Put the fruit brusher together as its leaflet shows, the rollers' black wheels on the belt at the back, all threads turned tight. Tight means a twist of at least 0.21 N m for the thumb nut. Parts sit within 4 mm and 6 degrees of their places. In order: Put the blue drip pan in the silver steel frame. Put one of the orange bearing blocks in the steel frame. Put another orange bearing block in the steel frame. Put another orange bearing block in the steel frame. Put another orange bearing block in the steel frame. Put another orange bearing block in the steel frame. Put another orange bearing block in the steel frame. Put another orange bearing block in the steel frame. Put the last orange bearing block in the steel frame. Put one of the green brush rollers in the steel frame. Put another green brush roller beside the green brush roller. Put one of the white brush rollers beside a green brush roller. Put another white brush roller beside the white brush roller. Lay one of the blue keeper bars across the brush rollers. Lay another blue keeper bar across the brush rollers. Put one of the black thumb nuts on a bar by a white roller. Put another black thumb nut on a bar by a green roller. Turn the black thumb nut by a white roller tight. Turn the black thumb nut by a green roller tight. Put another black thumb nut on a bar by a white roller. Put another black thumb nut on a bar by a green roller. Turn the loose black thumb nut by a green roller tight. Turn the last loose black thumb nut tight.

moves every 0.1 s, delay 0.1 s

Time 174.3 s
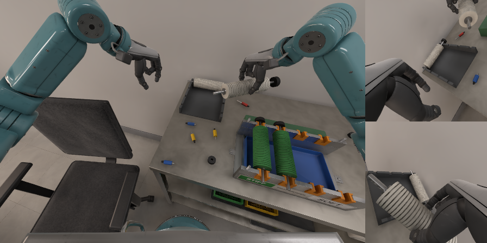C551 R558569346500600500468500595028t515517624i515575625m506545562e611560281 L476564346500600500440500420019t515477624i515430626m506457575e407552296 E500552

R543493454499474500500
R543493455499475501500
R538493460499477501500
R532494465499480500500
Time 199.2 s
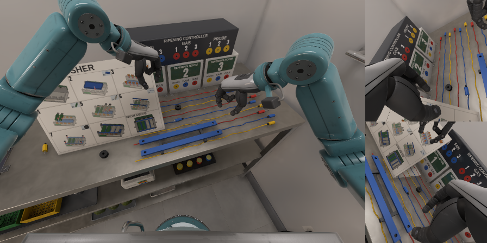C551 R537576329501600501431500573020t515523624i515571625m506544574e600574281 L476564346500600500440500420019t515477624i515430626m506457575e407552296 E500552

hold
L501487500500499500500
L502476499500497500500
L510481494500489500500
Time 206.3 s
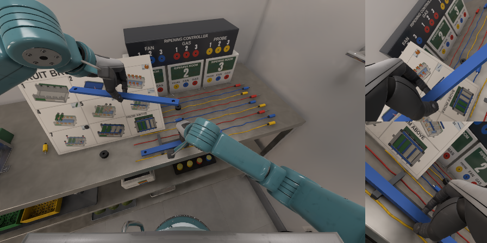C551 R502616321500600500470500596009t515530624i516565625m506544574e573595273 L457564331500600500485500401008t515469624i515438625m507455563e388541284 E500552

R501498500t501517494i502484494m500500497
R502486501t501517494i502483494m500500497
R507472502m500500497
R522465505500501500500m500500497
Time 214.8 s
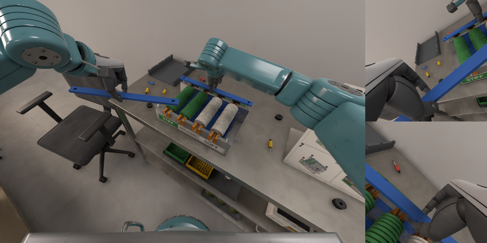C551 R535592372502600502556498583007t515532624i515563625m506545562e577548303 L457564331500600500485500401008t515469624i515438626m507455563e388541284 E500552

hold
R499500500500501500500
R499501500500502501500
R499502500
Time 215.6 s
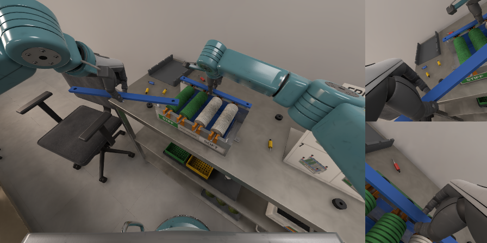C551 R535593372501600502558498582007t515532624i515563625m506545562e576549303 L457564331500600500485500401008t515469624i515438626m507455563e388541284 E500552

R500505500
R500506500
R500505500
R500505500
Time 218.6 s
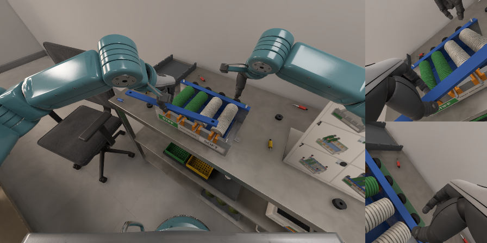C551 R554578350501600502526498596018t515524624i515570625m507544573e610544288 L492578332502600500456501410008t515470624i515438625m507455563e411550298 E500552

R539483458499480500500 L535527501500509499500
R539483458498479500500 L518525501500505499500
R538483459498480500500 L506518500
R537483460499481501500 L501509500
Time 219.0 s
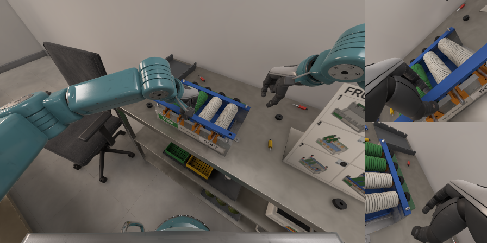C551 R571571332501600501496499600018t515524624i515570625m507543574e629539264 L507589333503600499444501417008t515470624i515438625m507455563e421556301 E500552

R533485465499483501500 L500502500501500500500
R525488474499487500500
R515493485500492500500
R506497494
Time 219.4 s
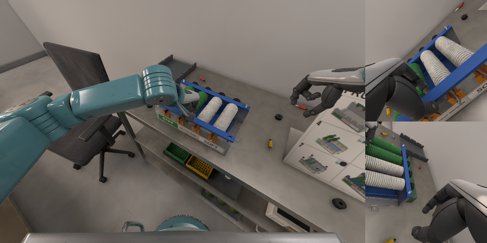C551 R585565318500600500472500596018t515524624i515570625m507543574e636531239 L508591333503600500444502417008t515470624i515438625m507455563e421557300 E500552

hold
hold
hold
L499499501499500500500
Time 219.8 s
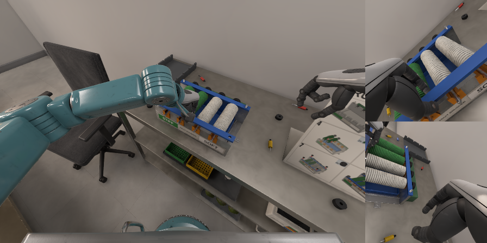C551 R586564316500600501469499595018t515524624i515570625m507543574e637530235 L508591333503600500444502417008t515470624i515438625m507455563e421557300 E500552

L499499502
L499502502499500501500
L500504500
L500505499
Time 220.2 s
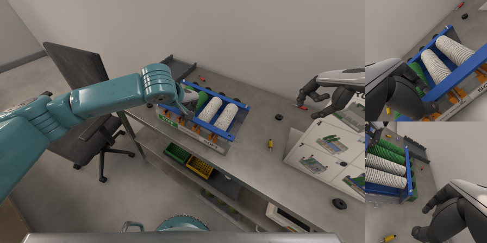C551 R586564316500600501470499595018t515524624i515570625m507543574e637530236 L507591333503600499444501417008t515470624i515438625m507455563e421557300 E500552

L500505500
L500506500
L500506500
L500505500
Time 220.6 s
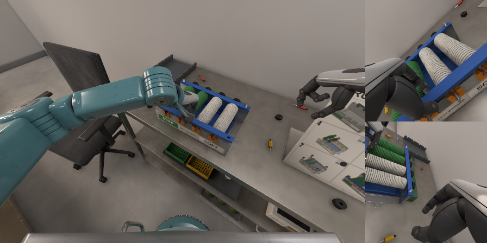C551 R586564316500600501470499595018t515524624i515570625m507543574e637530236 L507594333502600498444500417008t515470624i515438625m507455563e421558300 E500552

L500505500
L500505500
L500505500
hold
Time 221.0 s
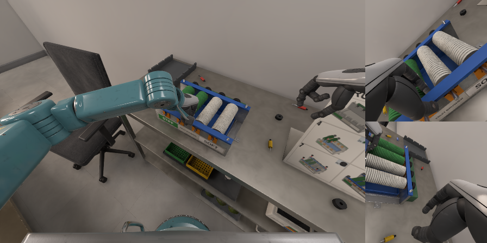C551 R586564316500600501470499595018t515524624i515570625m507543574e637530236 L507596333502600498444500417008t515470624i515438625m507455563e421559299 E500552

hold
hold
L500500500t501491498i501509497
Lt501500500i500501500
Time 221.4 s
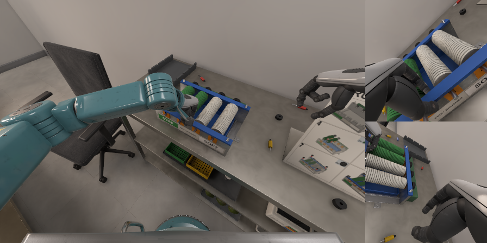C551 R586564316500600501470499595018t515524624i515570625m507543574e637530236 L507597333502600498444500417008t515470624i515438625m507455563e421560299 E500552

Lt500501500i500499500
Lt500501500i500498500
Lt500501500i500498500
Lt500502500i500498500
Lt500505500i500494500m500502503
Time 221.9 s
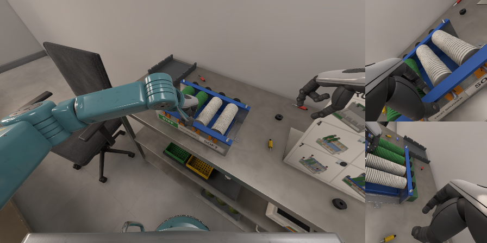C551 R586564316500600501470499595018t515524624i515570625m507543574e637530236 L507597333502600498444500417011t515472625i515436626m507455563e421560299 E500552

Lm500503505
Lt500502500m500501508
Li500499500
Lm500499505
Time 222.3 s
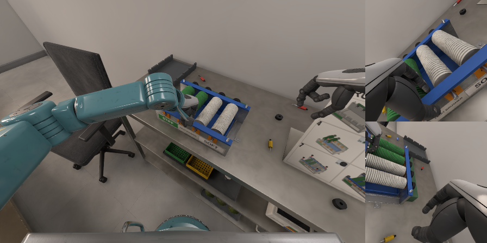C551 R586564316500600501470499595018t515524624i515570625m507543574e637530236 L507597333502600498444500417017t515476625i515430626m507458568e421560299 E500552

hold
L500494500m500500502
L499482499m500499502
L496469495500502500500
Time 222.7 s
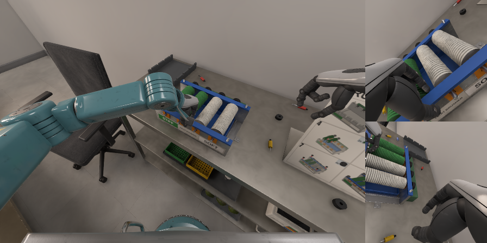C551 R586564316500600501470499595018t515524624i515570625m507543574e637530236 L507597333502600498444500417018t515476625i515430626m507457573e421559299 E500552

L490459488500504500500
R500500500 L483462478501506501500e481478500
L475473468501509502500
L474484467501510502500
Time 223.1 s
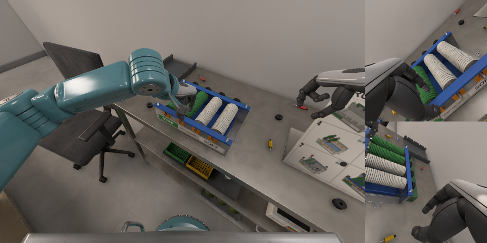C551 R586564316500600501470499595018t515524624i515570625m507543574e637530235 L504583329503600499440501420018t515476625i515430626m507456574e416552300 E500552

L479492473500508501500
L487497483500505501500
hold
L499501498
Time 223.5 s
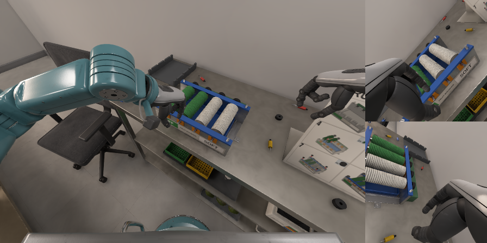C551 R586564316500600501470499595018t515524624i515570625m507543574e637530236 L494577317500600501431501428018t515476625i515430626m507456574e407549297 E500552

hold
L500500500
B500497497
B501489487
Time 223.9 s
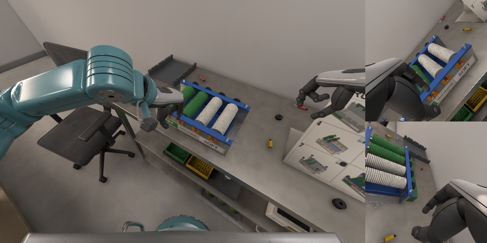C551 R586564316500600501470499595018t515524624i515570625m507543574e637530236 L494577316500600500430500428018t515476625i515430626m507456574e406549297 E500552

B501478474
B501467461
B501457450
B501449441
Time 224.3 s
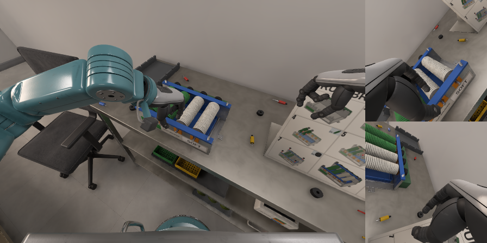C551 R587564316500600501470500595018t515524624i515570625m507543574e634530238 L494577316500600500430500428018t515476625i515430626m507456574e403549294 E500552

B500444434
B500441429
B500439428
B500440430
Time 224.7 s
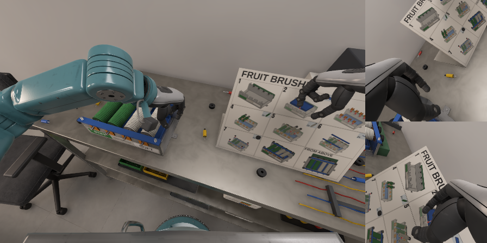C551 R586564316500600501470499595018t515524624i515570625m507543574e637530235 L494577316500600500430500428018t515476625i515430626m507456574e406549296 E500552

B500444433
B500449439
B500456448
B501465459
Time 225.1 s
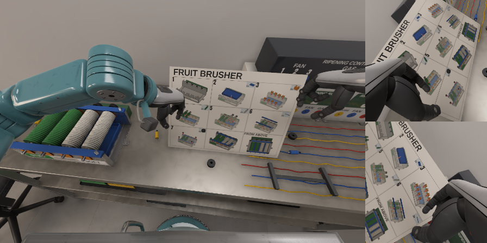C551 R586564316500600501470499595018t515524624i515570625m507543574e633530238 L494577316500600500430500428018t515476625i515430626m507456574e402549295 E500552

B501476471
B501487484
hold
hold
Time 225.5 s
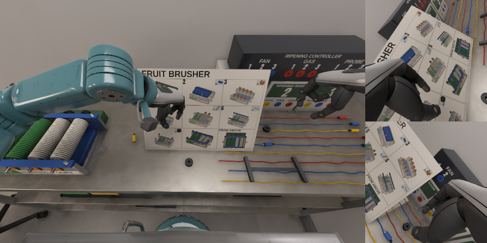C551 R586564316500600501469499595018t515524624i515570625m507543574e636530236 L494577316500600500430500428018t515476625i515430626m507456574e406549297 E500552

hold
hold
hold
hold
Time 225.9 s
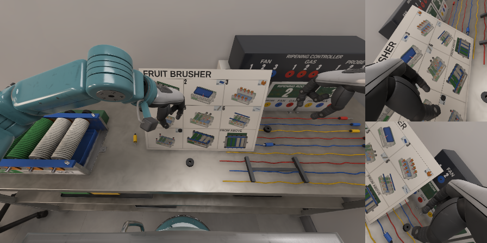C551 R586564316500600501470499595018t515524624i515570625m507543574e637530236 L494577316500600500430500428018t515476625i515430626m507456574e406549297 E500552

hold
Ri500501500
Rt500493502i501509502m499501507
Rt500480502i502518502m498511531
Rt500470500i505527500m498536547
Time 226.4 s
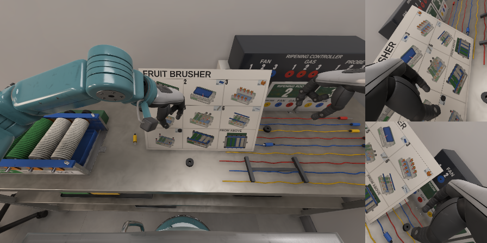C551 R586564316500600501470499595025t515520625i516576627m506543579e637530236 L494577316500600500430500428018t515476625i515430626m507456574e406549297 E500552

Rt500474498i506523498m498556540
Rt500482497i506517497m502546519
Ri504508498m502530503
Rm502513499
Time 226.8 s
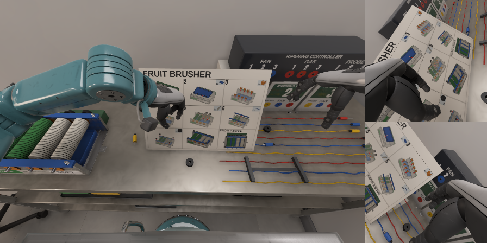C551 R586564316500600501470499595096t515490624i522604625m505597626e637530236 L494577316500600500430500428018t515476625i515430626m507456574e406549297 E500552

hold
hold
R502512507t500510501i500495501m500495500
R505525516t500515501i500490501m500489500
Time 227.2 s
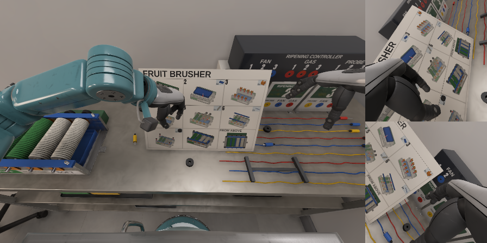C551 R587564316500600501470499595096t515488623i524605624m506606625e637530236 L494577316500600500430500428018t515476625i515430626m507456574e406549297 E500552

R508538525t500515501i500488501m500488500
R509547530t500513500i500489500m500488500
R509552532500501500500t500513500i500490500m500488500
R510553531t500514500i500490500m500488500
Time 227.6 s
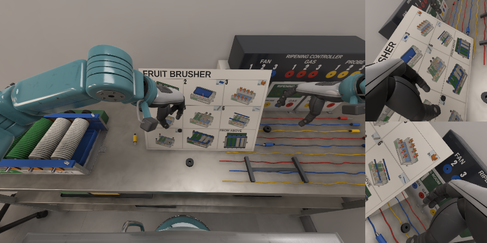C551 R590582327500600500470500595069t515507624i523590626m506591625e636534241 L494577316500600500430500428018t515476625i515430626m507456574e406549297 E500552

R508555526t500506500i500489500m500488500
R506555520t500503500i500490500m500495500
R503545511t500502500i500496500m500495500
R502532505t500498500m500499500
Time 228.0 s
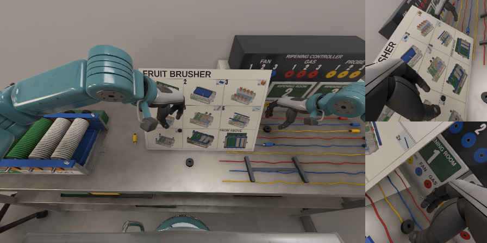C551 R593605337500600500470500595047t515516624i523577626m506579625e634543251 L494577316500600500430500428018t515476625i515430626m507456574e406549297 E500552

R501517501t500504499i500498499m500496499
R500506500t500501500i500498500m500498500
Rt500504500i500497500m500498500
Rt500510499i500494499m500495499
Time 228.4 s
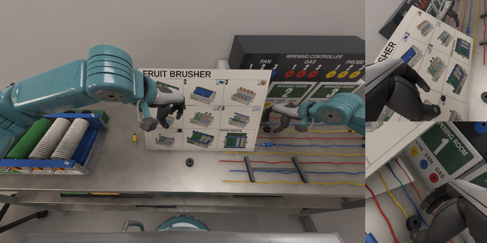C551 R593611338500600500470500595043t515518624i523576625m506576625e633546252 L494577316500600500430500428018t515476625i515430626m507456574e406549297 E500552

Rt499500500i501500500m500499500
Rt500497500i500502500m500501500
hold
R499499500i500501500
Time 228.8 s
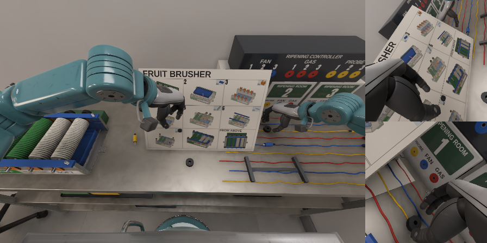C551 R593611338500600500470500595040t515519624i524575625m506575625e633546252 L494577316500600500430500428018t515476625i515430626m507456574e406549297 E500552

hold
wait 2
Lt500501500i500499500
Lt500509502i501490502m499500509
Lt500521501i502481501m498491531
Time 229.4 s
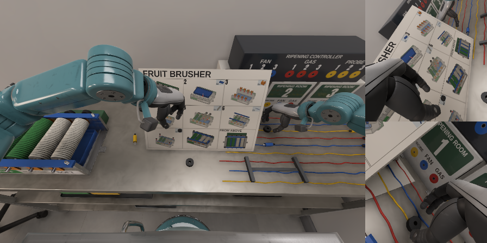C551 R593611338500600500470500595042t515518624i524575625m506575625e633546252 L494577316500600500430500428019t515477625i515429626m507456575e406549297 E500552

Lt500530499i505471499m498459547
Lt500527497i507475497m499446539
Li506485497m502450517
Lm502472502
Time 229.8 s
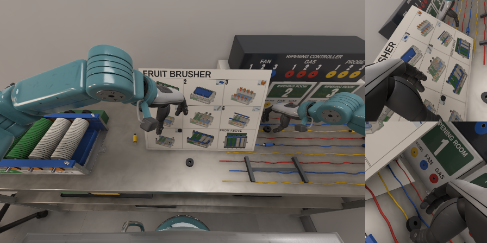C551 R593611338500600500470500595042t515518624i524575625m506575625e633546252 L494577316500600500430500428088t515508624i521397625m504413626e406549297 E500552

hold
Li501497499
hold
R500502500 L497500501t500493501i500502500m500504500
R500508500 L485499504t500487501i500509500m500510500
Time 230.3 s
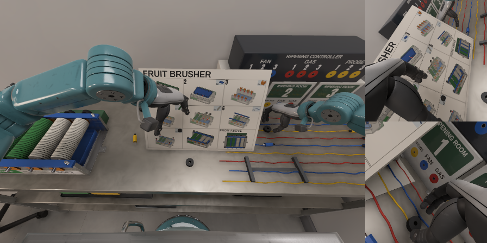C551 R593611338500600500470500595042t515518624i524575625m506575625e633546252 L494577316500600500430500428096t515512623i524397625m506394625e406549297 E500552

R500514500 L470498508t500485501i500511500m500512500
R500517500 L453498511t500488500m500512500
R501515500t500503500i500497500m500497500 L442500512500501500500t500488500i500508499m500512500
R500508500t500505500i500495500m500496500 L438507508500502500500t500487500i500512500m500512500
